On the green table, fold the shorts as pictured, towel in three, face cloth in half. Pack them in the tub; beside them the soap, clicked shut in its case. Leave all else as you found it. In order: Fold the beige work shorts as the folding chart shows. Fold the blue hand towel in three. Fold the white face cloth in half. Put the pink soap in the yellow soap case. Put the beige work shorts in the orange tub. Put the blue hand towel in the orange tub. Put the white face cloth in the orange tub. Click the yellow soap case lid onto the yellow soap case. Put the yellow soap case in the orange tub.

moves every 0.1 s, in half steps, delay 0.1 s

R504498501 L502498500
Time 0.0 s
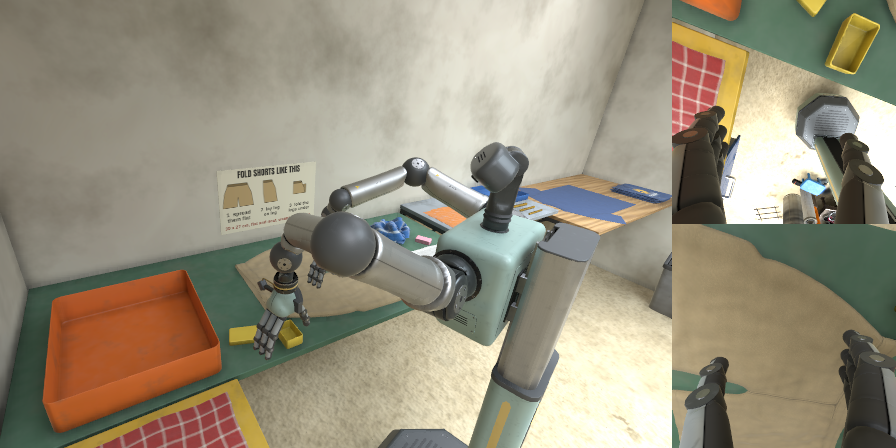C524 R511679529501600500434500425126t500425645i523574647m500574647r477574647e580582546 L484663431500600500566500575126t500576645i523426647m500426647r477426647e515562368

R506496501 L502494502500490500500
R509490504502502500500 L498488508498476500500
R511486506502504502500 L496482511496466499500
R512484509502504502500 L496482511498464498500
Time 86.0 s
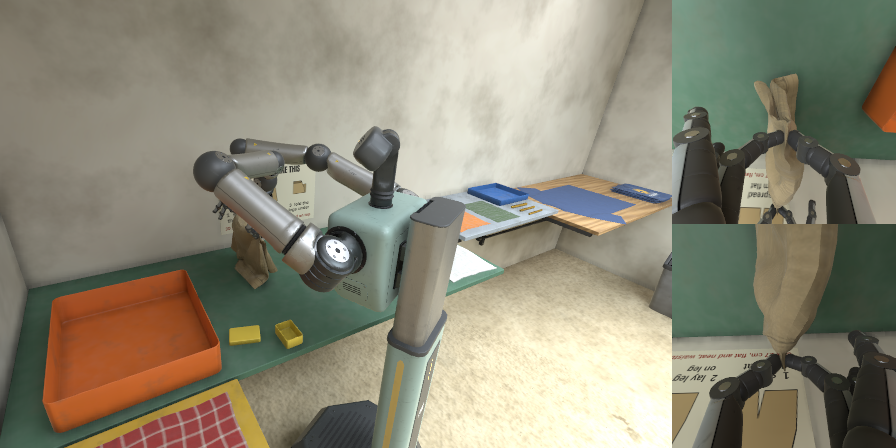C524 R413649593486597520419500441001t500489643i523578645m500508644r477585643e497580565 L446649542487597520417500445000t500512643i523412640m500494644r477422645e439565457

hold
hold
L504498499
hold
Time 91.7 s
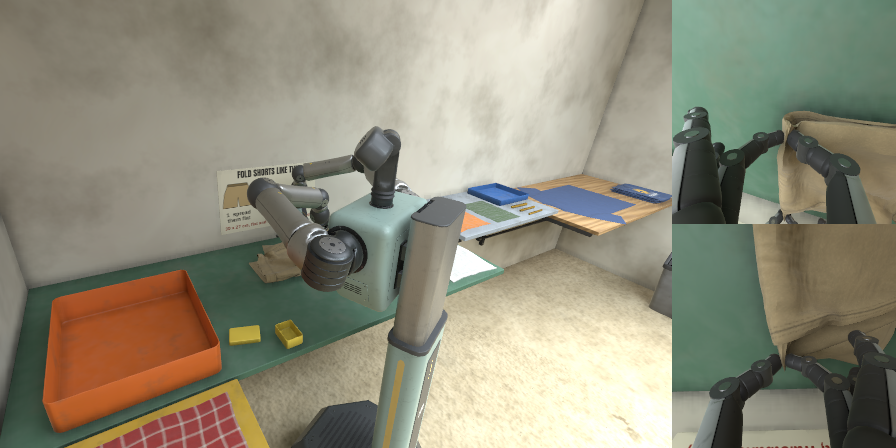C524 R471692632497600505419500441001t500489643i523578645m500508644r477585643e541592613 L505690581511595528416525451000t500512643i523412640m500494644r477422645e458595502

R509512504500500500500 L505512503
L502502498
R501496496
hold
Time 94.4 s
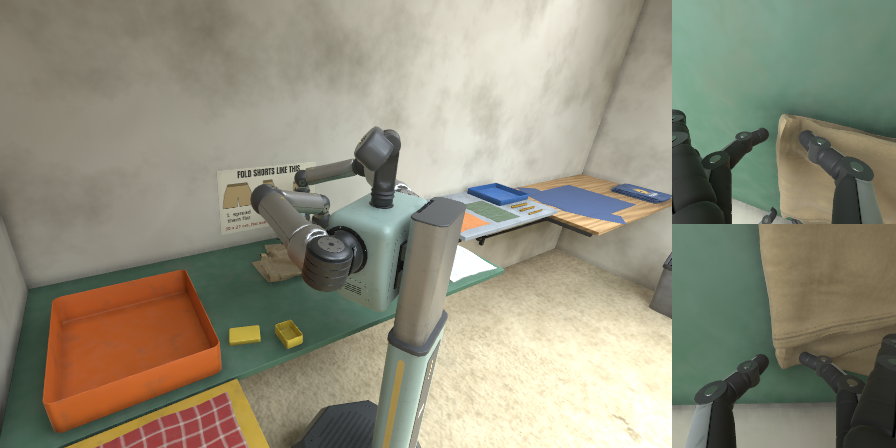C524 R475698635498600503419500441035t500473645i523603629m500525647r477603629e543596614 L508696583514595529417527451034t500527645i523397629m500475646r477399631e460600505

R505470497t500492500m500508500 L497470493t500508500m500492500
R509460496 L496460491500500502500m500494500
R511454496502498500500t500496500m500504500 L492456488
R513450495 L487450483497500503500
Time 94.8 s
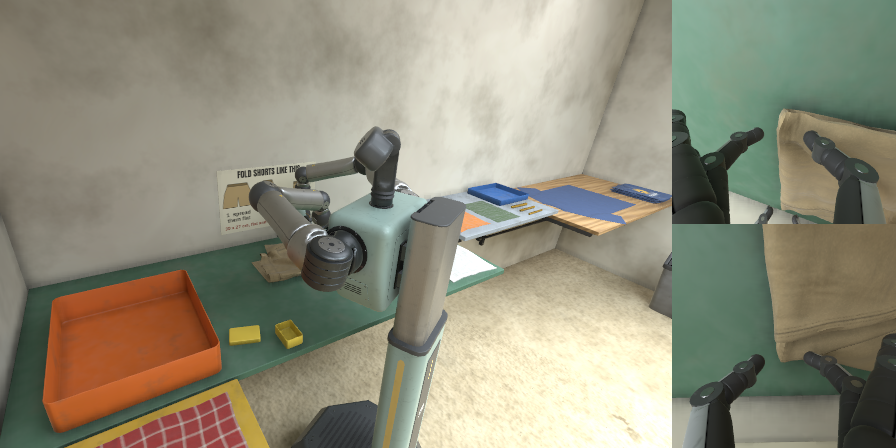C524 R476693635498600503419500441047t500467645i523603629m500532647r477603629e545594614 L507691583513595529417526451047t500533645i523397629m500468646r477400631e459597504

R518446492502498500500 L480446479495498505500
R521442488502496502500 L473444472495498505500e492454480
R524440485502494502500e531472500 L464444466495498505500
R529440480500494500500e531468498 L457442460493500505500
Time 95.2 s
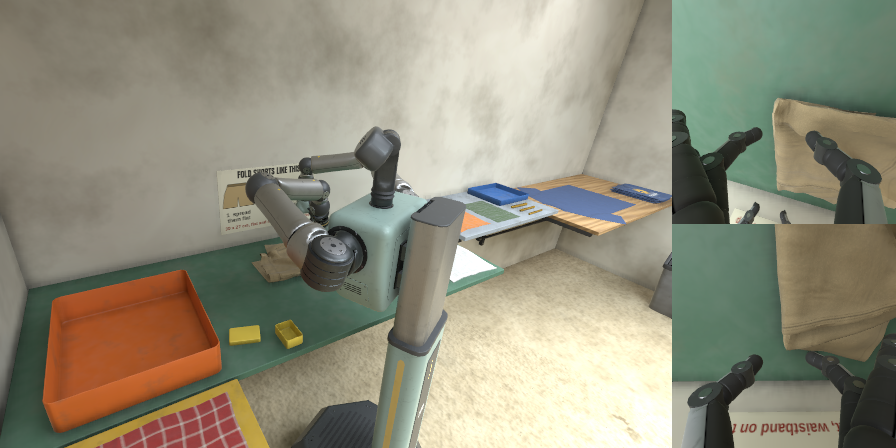C524 R479682634496600505421500439049t500466645i523603629m500533647r477603629e551589615 L503680578510596526417522450049t500534645i523397629m500467646r477400631e458589500

R532438474500492500500 L451442453491500506500
R539442472502492500500 L443444449490498508500
R541444470502490500500e541466492 L440448446490498508500
R542446468500490498500e539464490 L434450443490498508500
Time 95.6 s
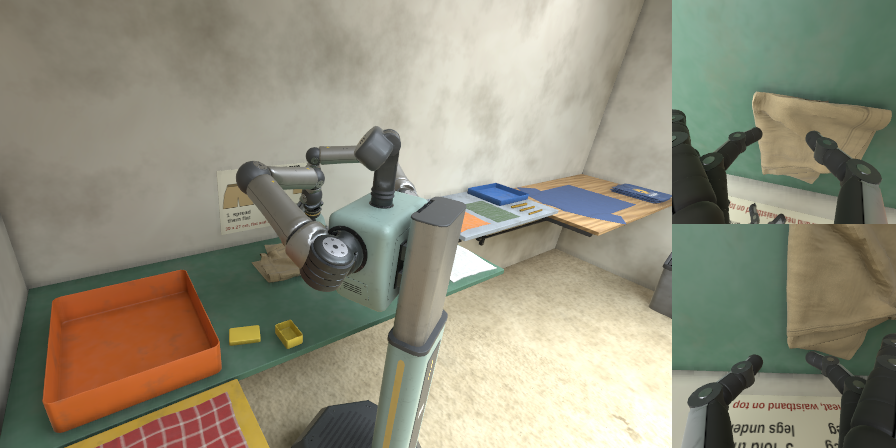C524 R486669629495600505424500435049t500466645i523603629m500533647r477603629e561583615 L492668569506598521416516448050t500534645i523397629m500467646r477400631e453579492

R540450466500490498500e537468490 L433454441488498508500
R538456465500490500500e537470490 L435460441488498508500
R538462467498492500500e537480491 L438466446490498508500e503450460
R535466471500492500500e530488494 L443470451490498508500e506450462
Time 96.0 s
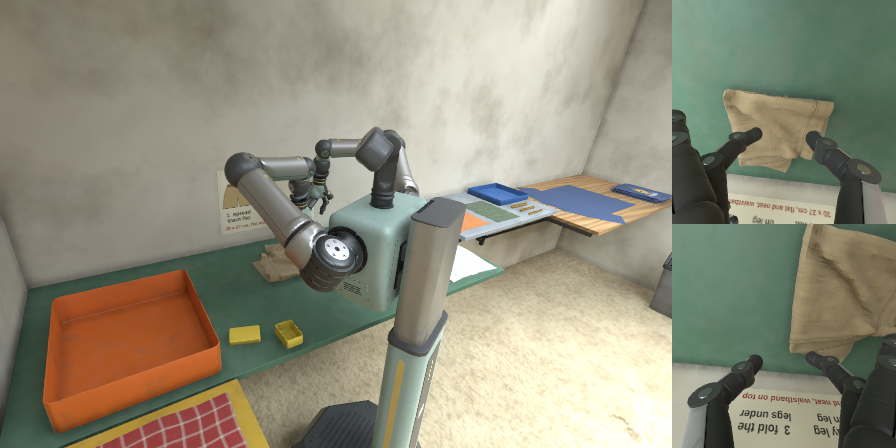C524 R494658622495600505430500429049t500466645i523603629m500533647r477603629e571575613 L478658557500599513416507446050t500534645i523397629m500467646r477400631e448571481

R532472474500492498500e524488493 L454474457492500507500e502468470
R517482485e509488494 L473486474495500503500
hold
hold
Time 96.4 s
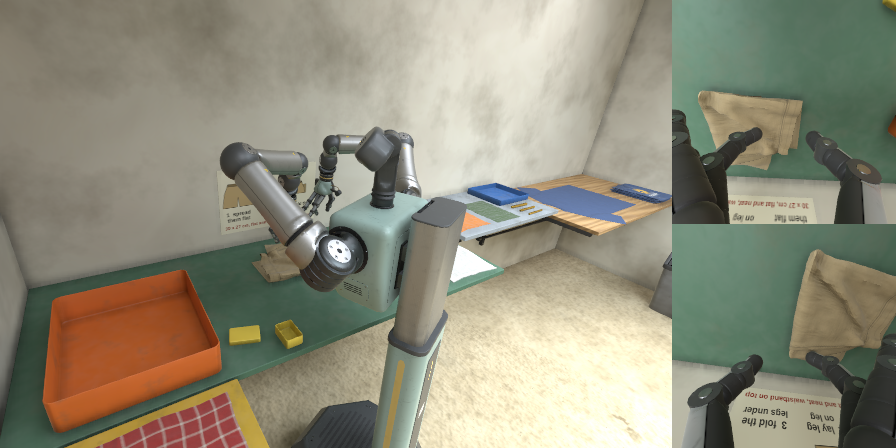C524 R501653617495600505433500426049t500466645i523603629m500533647r477603629e577573612 L468653548496600508416501445050t500535645i523397629m500467646r477400631e449563474

R500500498
hold
B499495497
B497487491
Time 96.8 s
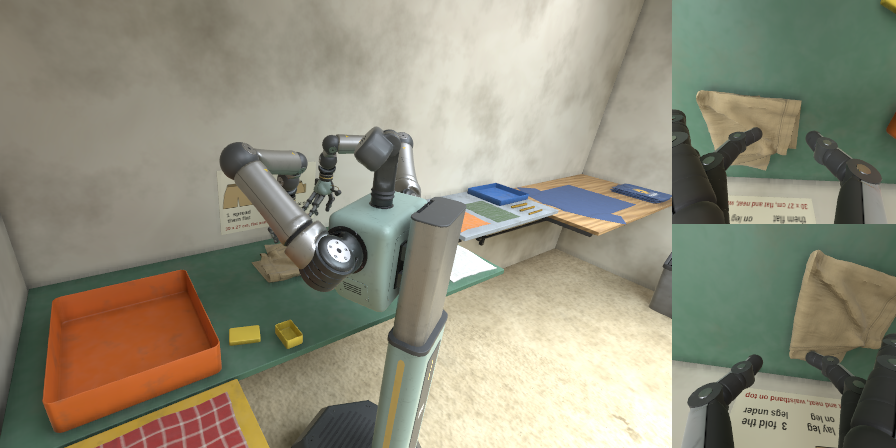C524 R500653618495600505433500426049t500466645i523603629m500533647r477603629e577573611 L468653548496600507416500445050t500535645i523397629m500467646r477400631e449563474

B494478485
L507498504500500502500 B492469479
B490460474
B488453468
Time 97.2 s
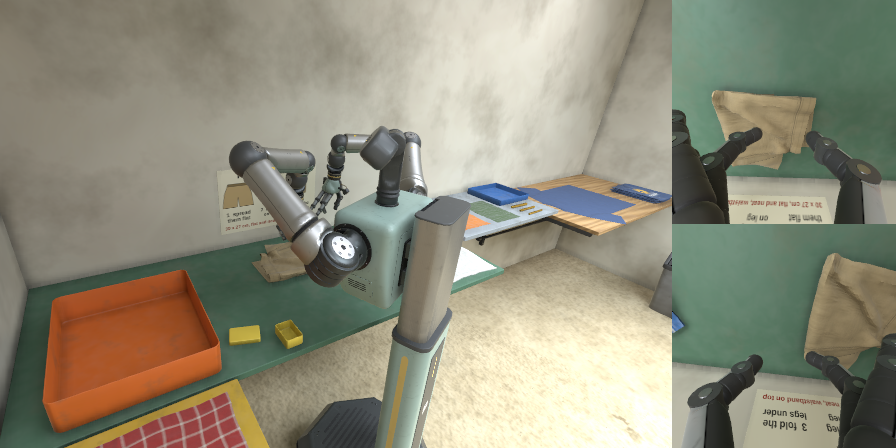C524 R512653625496600505430501428049t500466645i523603629m500533647r477603629e589573617 L477653557496600508414501449050t500535645i523397629m500467646r477400631e455563485

B486448465
B484443461
B484440460
B483439458
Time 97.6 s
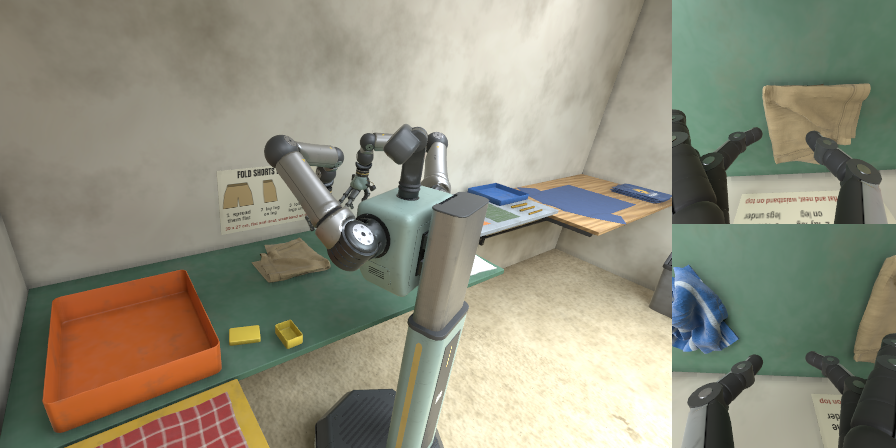C524 R546653645496600506423501436049t500466645i523603629m500533647r477603629e621573628 L504653581496600508409500458050t500535645i523397629m500467646r477400631e475563511

B483437457
B483439458
B484441459
B485444462
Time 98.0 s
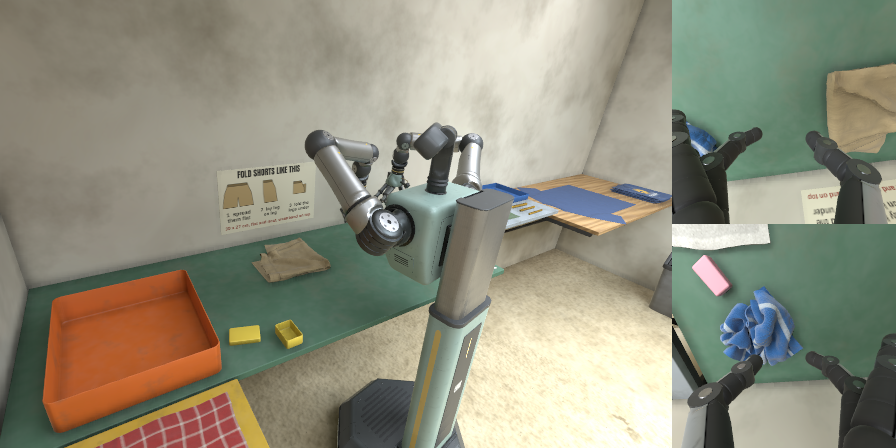C524 R589653663497600506416500447049t500466645i523603629m500533647r477603629e661573637 L539653605497600508405500470050t500535645i523397629m500467646r477400631e501563539

B486449465
B488455470
B490462474
B492470479
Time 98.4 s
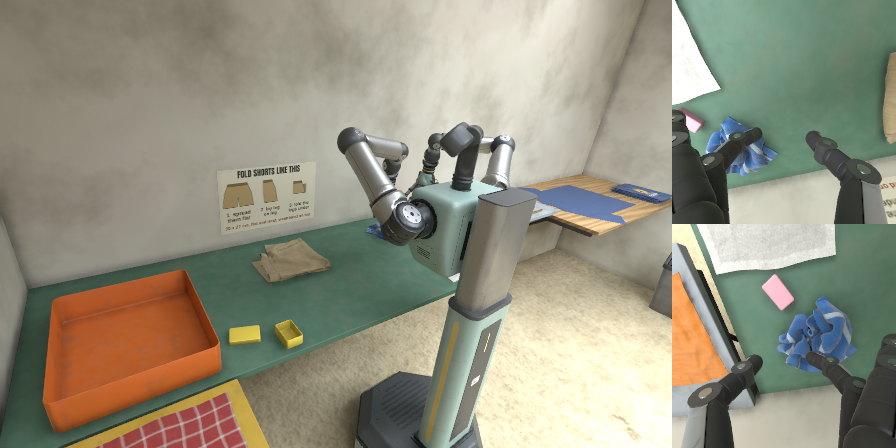C524 R627653674497600506410500456049t500466645i523603629m500533647r477603629e695572640 L571653622498600509402500480050t500535645i523397629m500467646r477400631e525563560

B495479486
B497488492
hold
hold
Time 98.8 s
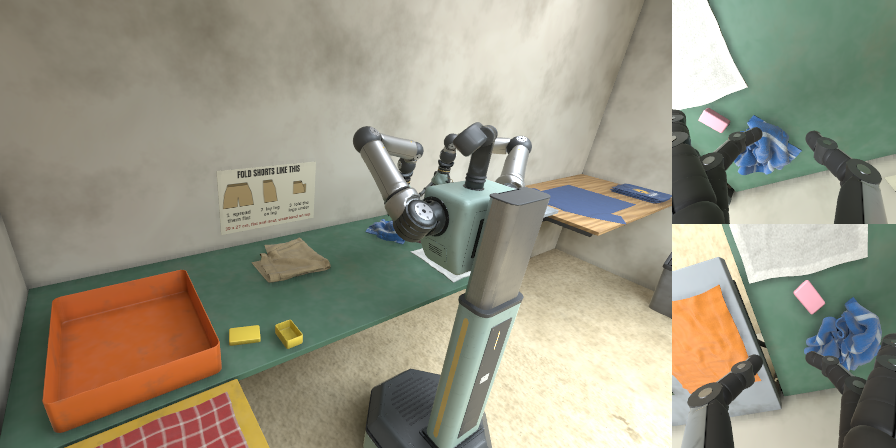C524 R644653677497600506408500460049t500466645i523603629m500533647r477603629e710572640 L586653628498600509401500485050t500535645i523397629m500467646r477400631e537563568

hold
hold
hold
hold
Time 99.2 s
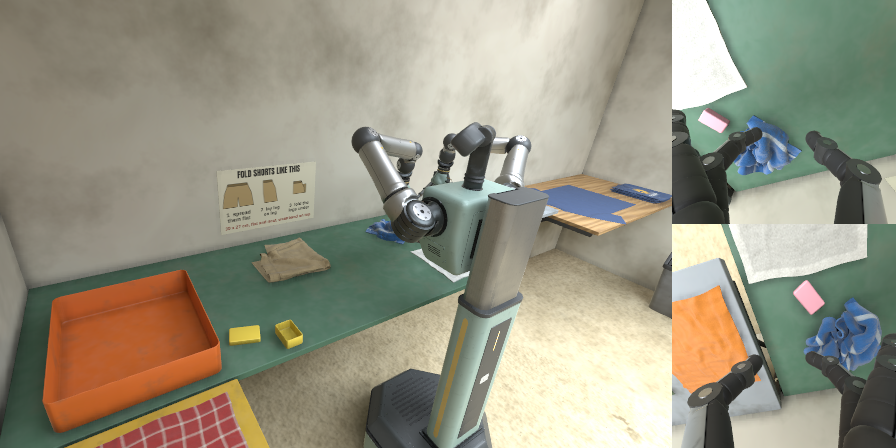C524 R643653677498600507408501460049t500466645i523603629m500533647r477603629e710572640 L585653628499600509401500485050t500535645i523397629m500467646r477400631e537563568

hold
hold
R496498491500498500500 L491502504502506500500t500501500m500499500
R497500487 L485506513502514500500
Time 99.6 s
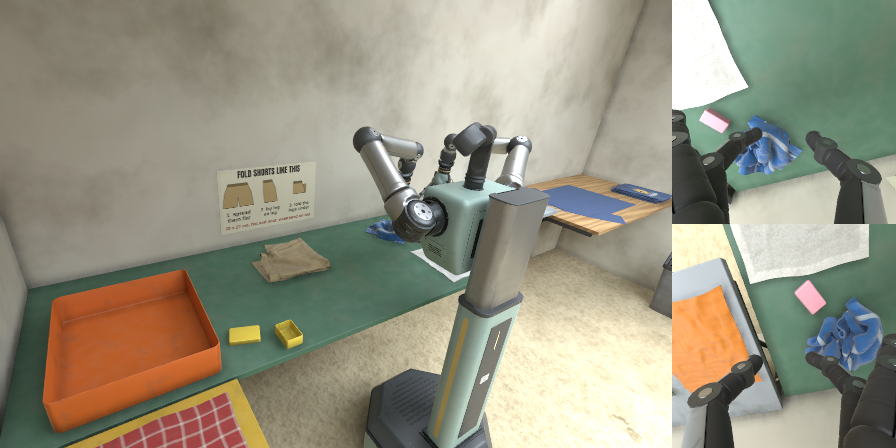C524 R644653677498600506408500460049t500466645i523603629m500533647r477603629e710573640 L585653628499600509401500485050t500535645i523397629m500467646r477400631e537563568

R497502485500496500500 L479510520504518499500
R496502483502494500500 L477512522504520499500
R494502480502494500500 L475512523504522501500
R492502478500494500500 L474512525506524501500
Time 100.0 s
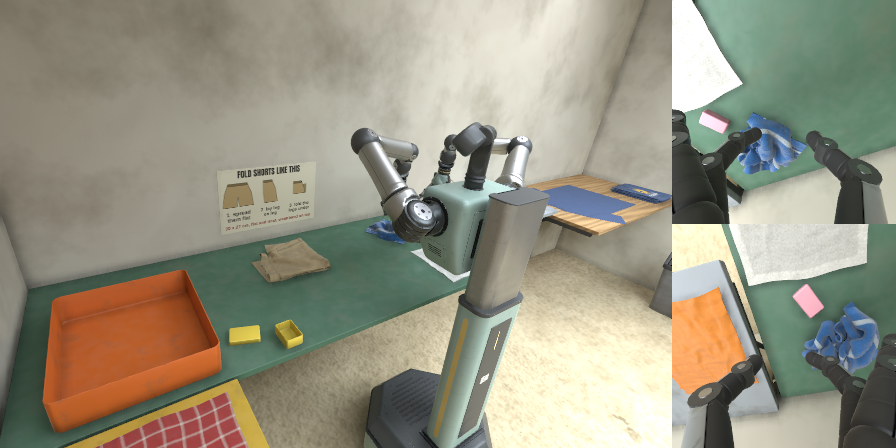C524 R643654675497600507410500457049t500466645i523603629m500533647r477603629e711573640 L581655632500599511400501498051t500535644i523397629m500467646r477400631e535564568

R492502478500494500500 L474516527506526499500
R492502478500494500500 L471518529506526499500
R491504476500494500500 L473518531507526497500
R491504474500494500500 L473520531507528497500
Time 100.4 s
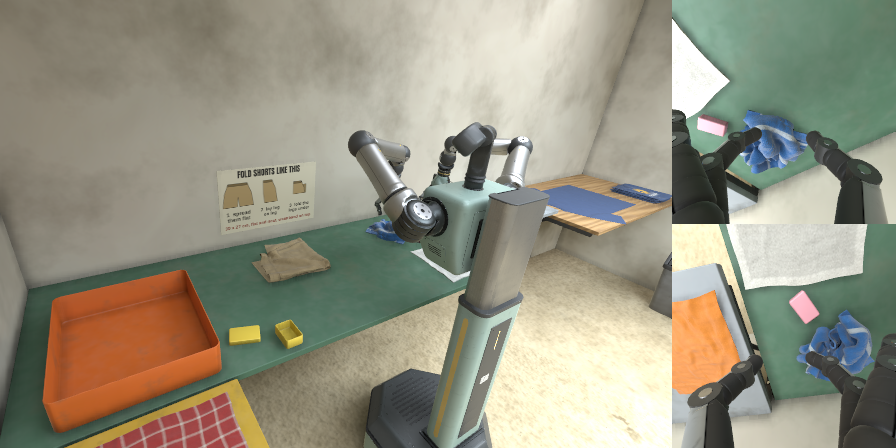C524 R641654671497600507412500453049t500466645i523603629m500533647r477603629e711573640 L576659639503599515401500517051t500535644i523397629m500467646r477400631e533567569

R493504474500492500500 L474522533506530499500
R493504474500492500500 L474524533508530500500e496516507
R492504472500492500500 L476524536509528498500e496516507
R490504471502492500500 L476526536507528495500
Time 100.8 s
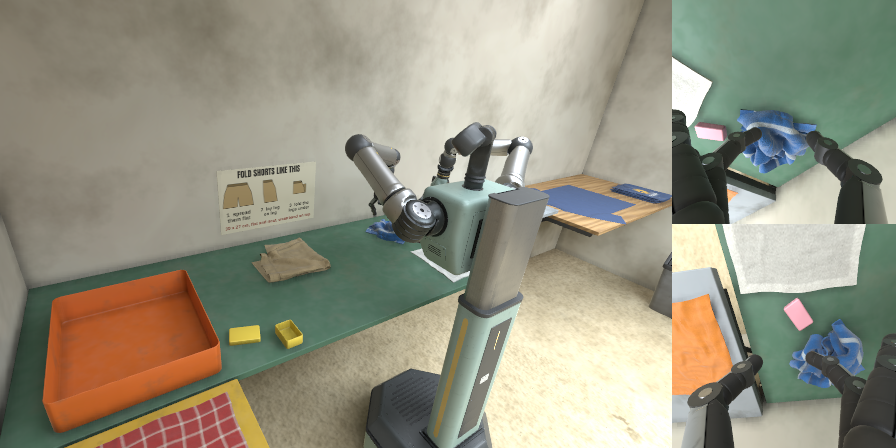C524 R640656666497600507414500448049t500466645i523603629m500533647r477603629e712574640 L570664647507598519407500538051t500535644i523397629m500467646r477400631e531570570

R490504471502492500500 L478528534505530495500
R492506472500492500500 L478530534507530497500
R492504472500492502500 L482530535507528497500
R491504474500492502500 L485530534505528495500
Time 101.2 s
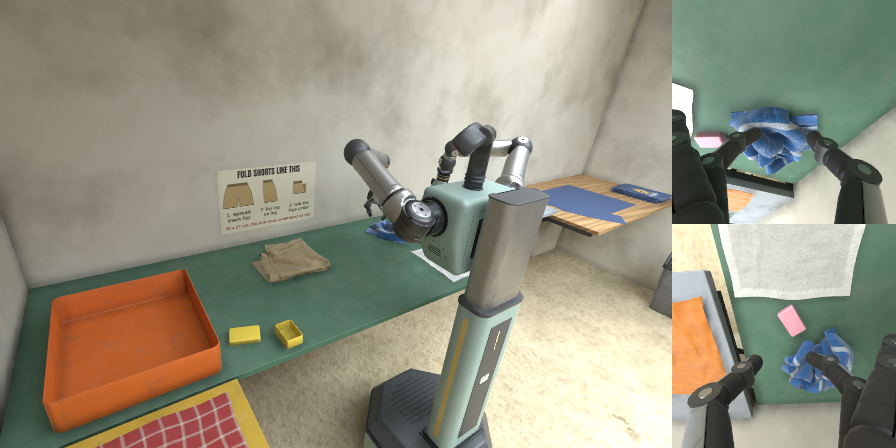C524 R638657660496600507418501443049t500466645i523603629m500533647r477603629e711574640 L565670656514597521418500558051t500535644i523397629m500467646r477400631e530575572

R491504474500492500500 L485530534505526495500
R491504474500492500500e488490499 L487530534505526495500
R491504474500492500500e492492500 L489532530505524495500
R493502476500494500500 L492530529505522497500
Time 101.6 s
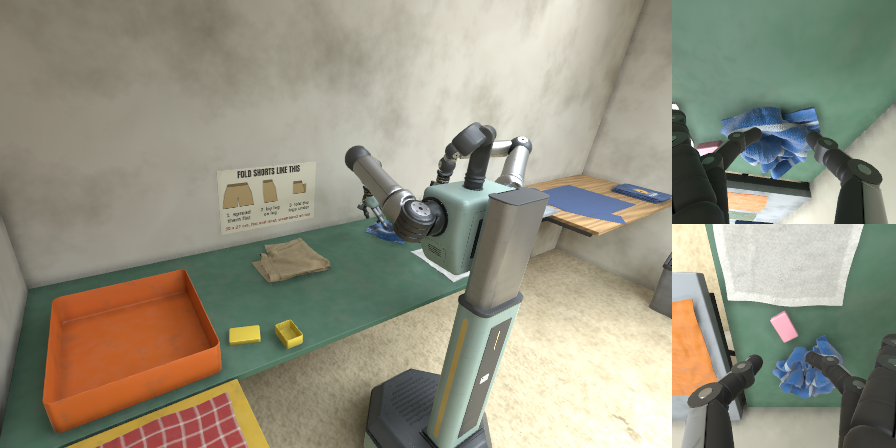C524 R636659655495600507421500438049t500466645i523603629m500533647r477603629e711573640 L562677664522595520432500573051t500535644i523397629m500467646r477400631e532582577

R494504478500494500500 L494530527505522497500
R494502480500494500500 L494530527503520495500
R494502480500494500500 L495528525503518495500
R492502480500496500500 L497524522503516497500
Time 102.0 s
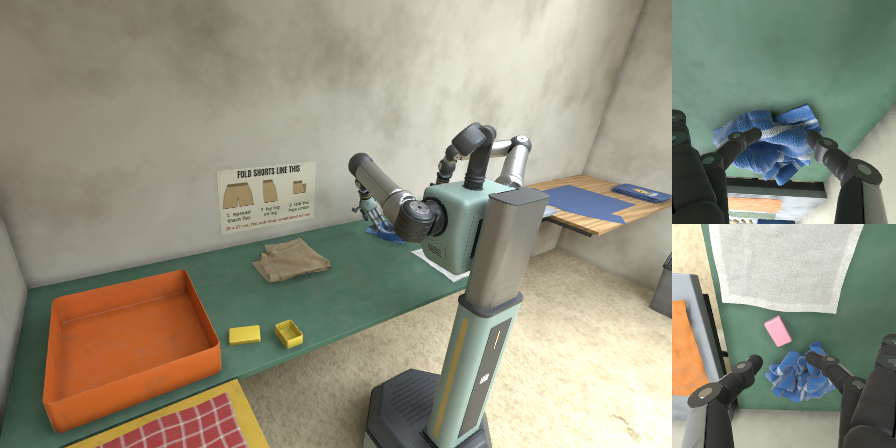C524 R635660650495600507424500435049t500466645i523603629m500533647r477603629e710572640 L561684670528594518445500583051t500535644i523397629m500467646r477400631e537590582

R494502482500496500500 L498522520502516498500
R497500487500496500500 L500522518502514498500
R498500491 L501520515503512497500
L499518512503510497500
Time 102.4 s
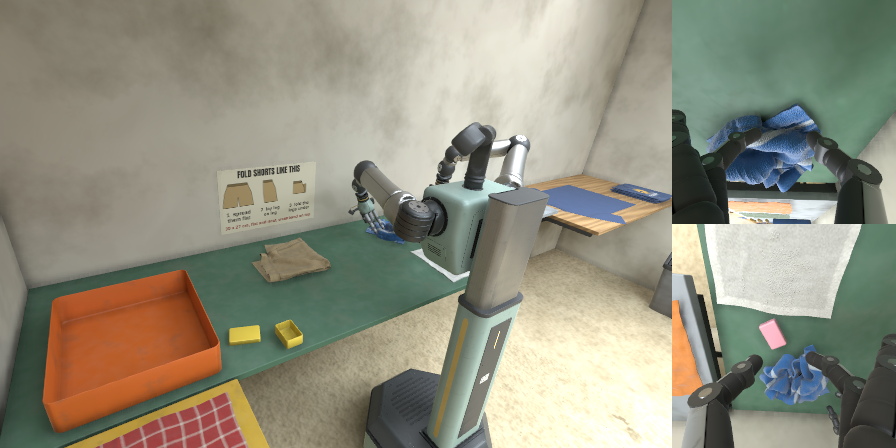C524 R633660647494600507426500432049t500466645i523603629m500533647r477603629e709572641 L560690676532593516455500590051t500535644i523397629m500467646r477400631e543598586

L499510506
hold
hold
hold
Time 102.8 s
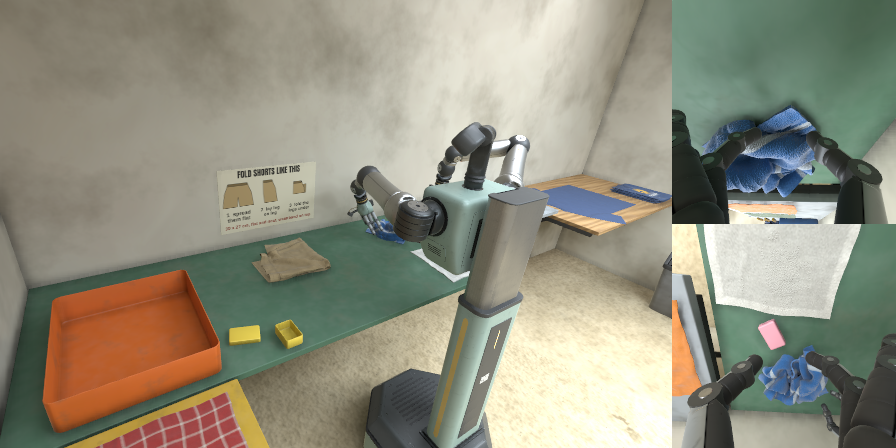C524 R633660647494600506427500432049t500466645i523603629m500533647r477603629e709572641 L560693678535593515460500592051t500535644i523397629m500467646r477400631e545603588

hold
hold
L499498496
hold
hold
L499498496
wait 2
L501504496
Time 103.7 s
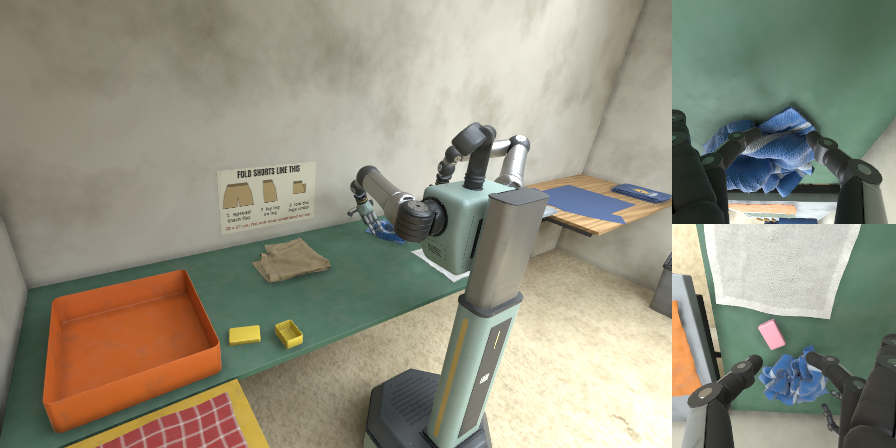C524 R633660647494600506427500432049t500466645i523603629m500533647r477603629e709572641 L560692678534593515459500591051t500535644i523397629m500467646r477400631e545603588

L503512497
L504518499498502500500
L504518499
L508520500
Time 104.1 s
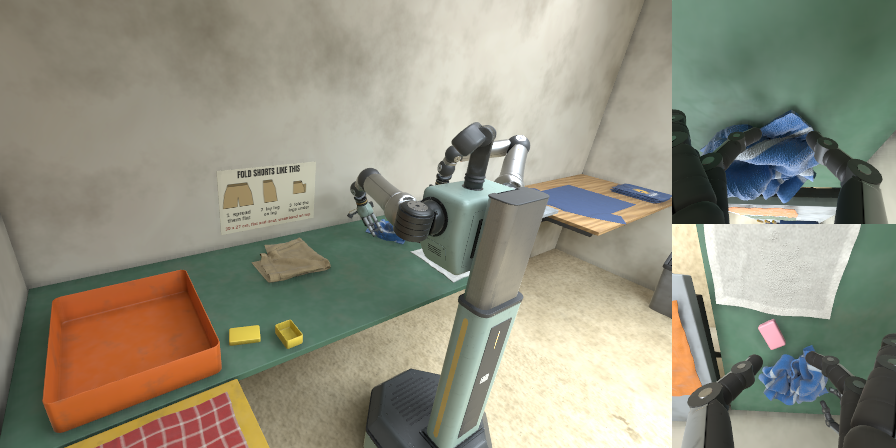C524 R633660647494600506427500432049t500466645i523603629m500533647r477603629e709572641 L561696678535593514460501592051t500535644i523397629m500467646r477400631e547605588

L508520502
L508518502498500500500
L508516500
L508512502
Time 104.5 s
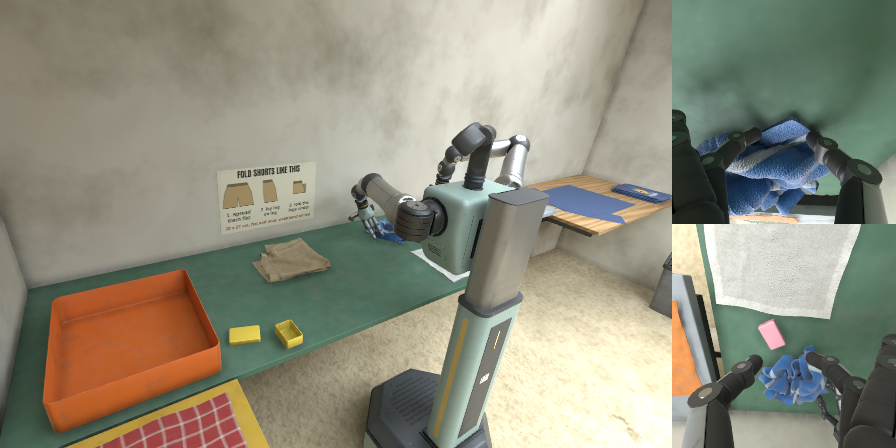C524 R633660647494600506427500432049t500466645i523603629m500533647r477603629e709572641 L562700679535593513460502592051t500535644i523397629m500467646r477400631e550611590

L506510499
L507510497t500502501
hold
hold
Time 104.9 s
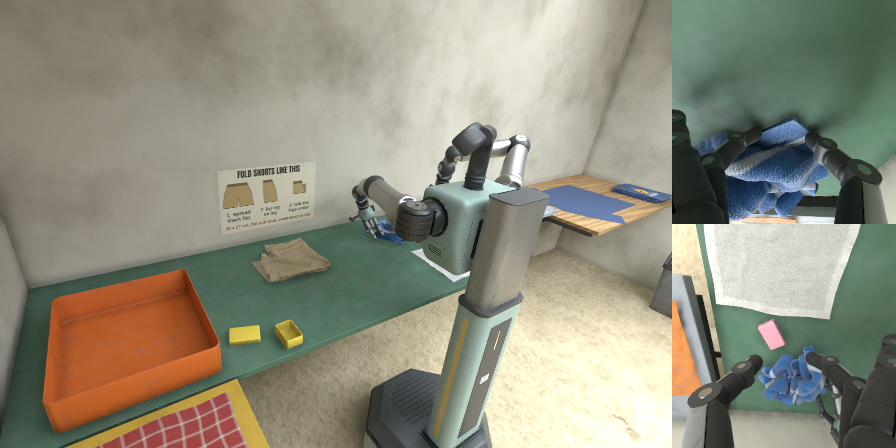C524 R633660647494600507427500432049t500466645i523603629m500533647r477603629e709572641 L563701680534593514460501592050t500534644i523397629m500466646r477400631e553613590

Lt500504502
R500498498 L504510493498500498500
hold
Lt500505501
Lt500505501
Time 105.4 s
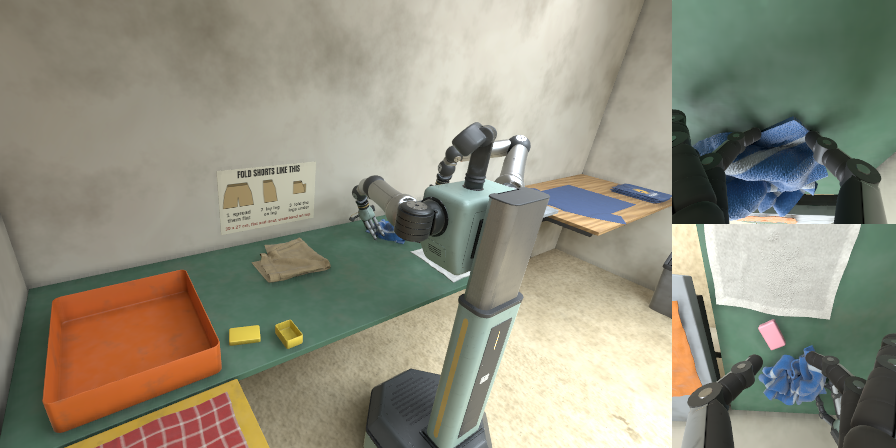C524 R633660647494600507427500432049t500466645i523603629m500533647r477603629e709572641 L563701680535593515460500592050t500534645i523397629m500466646r477400631e552613590

L502510490
hold
L502508490
L502506490t500500501m500502500r500498498
L502506492t500496500i500501501m500507499
Lt500488498i500506505m500517496r500501501
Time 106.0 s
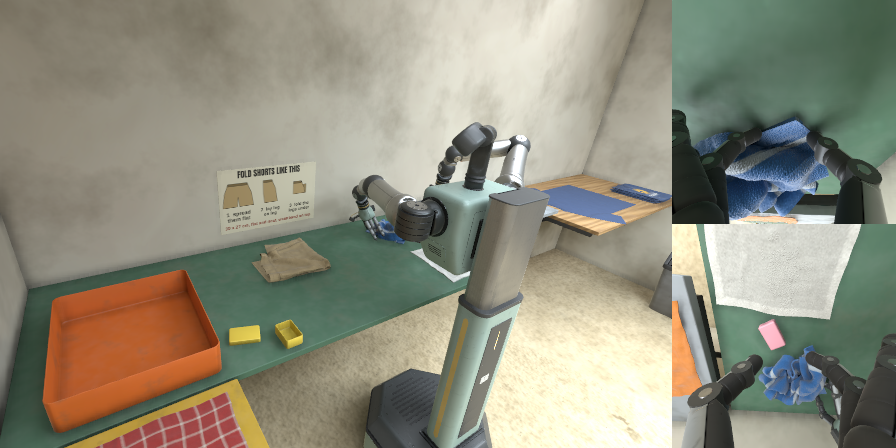C524 R633660647494600506426500432049t500466645i523603629m500533647r477603629e709572641 L563701680535593515460500592051t500535645i523397629m500467646r477400631e552612590

Lt500481495m500526492r500504503
Lt500484497i500506505m500518496r500507505
Lt500490499i500506505m500507500r500507506
Li500506505m500498503r500507505
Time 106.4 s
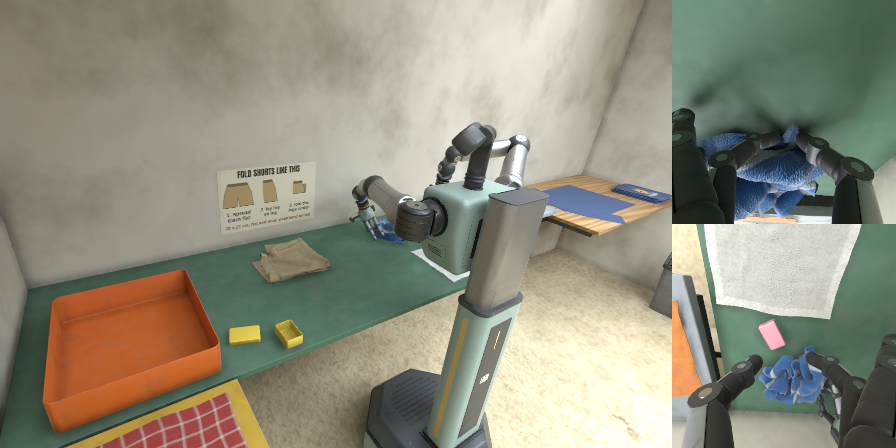C524 R633660647494600506427500432049t500466645i523603629m500533647r477603629e709572641 L563701680535593514460501592014t500521642i523403634m500489641r477405636e552613590

Lt500498501i500507505m500496503r500507504
Lt500499501m500496502r500505503
Lt500502502i500499499m500494502r500498499
Lt500508502i500492494m500489502r500489493
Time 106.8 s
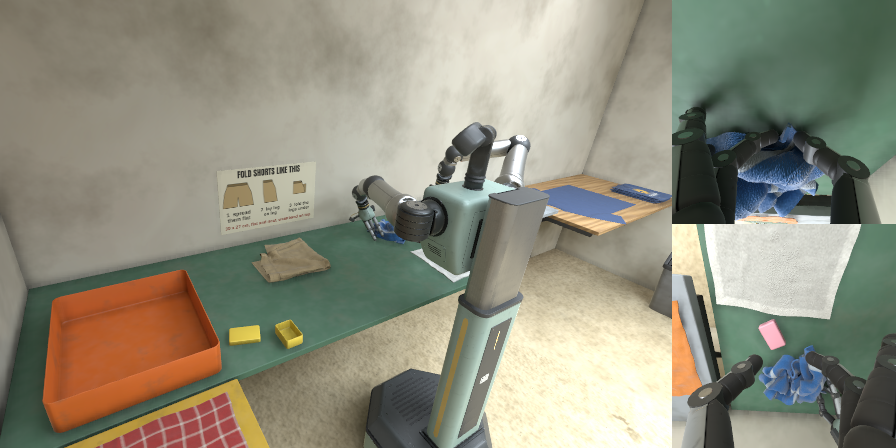C524 R633660647494600507427500432049t500466645i523603629m500533647r477603629e709572641 L563701680535593514460501592017t500520643i523411640m500485644r477413640e552613590

Lt500511502i500487490m500486502r500488491
Lt500512502i500490492r500489491
Lt500513502
Lt500512502
